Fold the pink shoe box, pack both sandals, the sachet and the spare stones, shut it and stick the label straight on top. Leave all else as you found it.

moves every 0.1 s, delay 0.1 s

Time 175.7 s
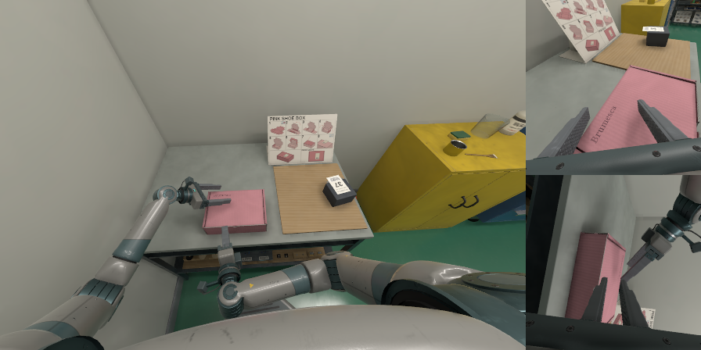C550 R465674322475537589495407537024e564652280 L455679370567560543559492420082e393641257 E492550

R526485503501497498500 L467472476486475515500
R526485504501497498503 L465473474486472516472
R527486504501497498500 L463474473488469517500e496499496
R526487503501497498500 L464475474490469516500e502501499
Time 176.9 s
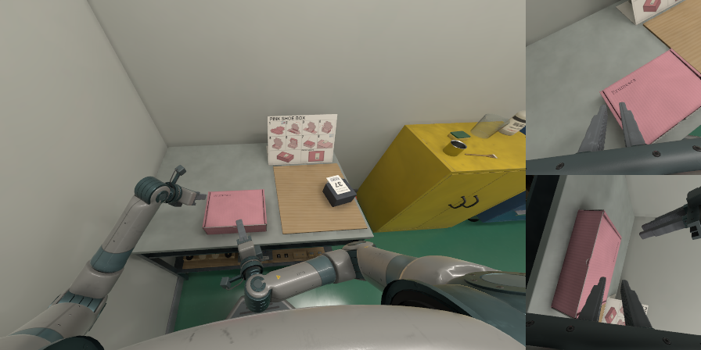C550 R479666324471537588489407535030e581647286 L434663356519585549593500464024e386638253 E492550

R548494532502511500503e530489509
R569492546502516500500e540485511
R576492551502519501500e540484510
R578494552502522501500e534486506
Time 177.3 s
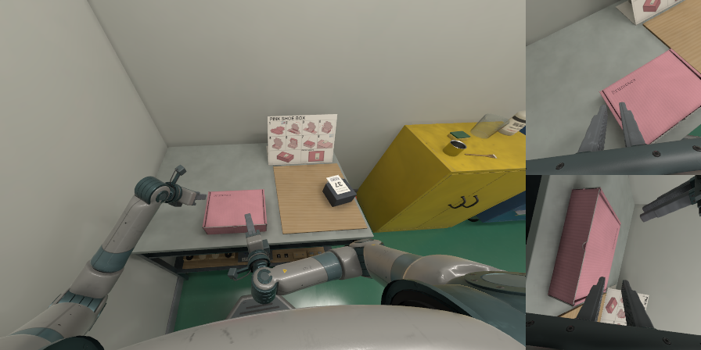C550 R490665332479536591492407535033e588645288 L435663356519585549593500463024e386638253 E492550

R577495551502525500500e526488505
R577498551501528500500e517490505
R577501551500531500503e510494503
R577505551499533500500e502502495
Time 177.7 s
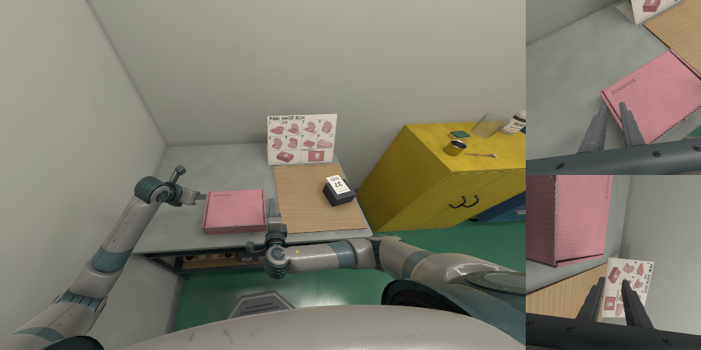C550 R514663349502535594501406535033e597641290 L434663356519585549593500464024e386638253 E492550

R576509551497534501500e494507491
R576513550496535502500e486511490
R576516549496536502500e477512494
R576520548495538503500
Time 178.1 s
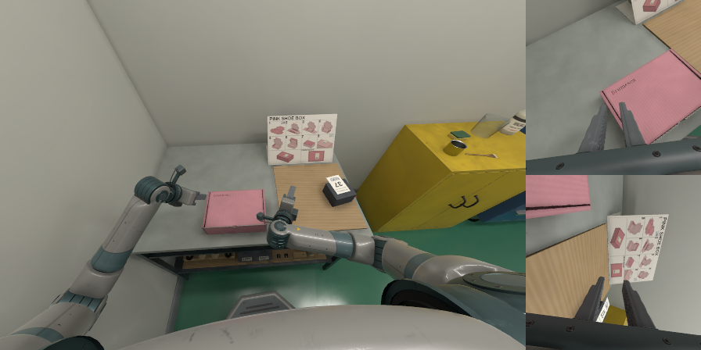C550 R539666366535537586515407534036e598641288 L434663356519585549593500463024e386638253 E492550

R574524548495539504503
R573525548495539505500
R571527547495539506504
R566526543495537506500
